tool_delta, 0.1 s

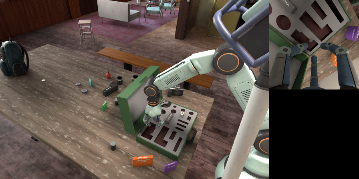R 122 757 688, 11 99 -2, -27 2 -96, 41, tips 0 -29 147, 25 14 147, -25 14 147. Base. Camera 921, 1 60 80, 100 -1 0

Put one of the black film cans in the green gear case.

R463546493499501498499i500500500m500500500
